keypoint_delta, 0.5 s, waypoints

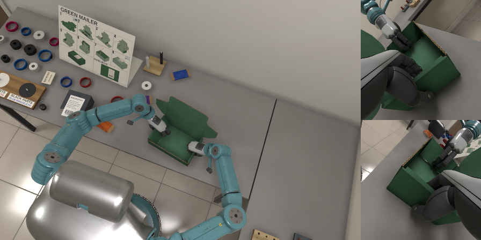R 142 1361 356, 0 100 0, -84 0 55, 3, tips 15 37 123, 21 54 124, 4 55 121. L -36 1349 462, 0 100 0, -88 0 48, 37, tips 16 -23 123, 21 -72 125, 4 -76 125. Base. Camera 1381, 5 93 36, 100 -5 0

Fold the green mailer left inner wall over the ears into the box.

R501504500495500501502500497t507530486i498481490m501486491 L494513504514499493485499509t500490499i500509499m500507500 B500500500
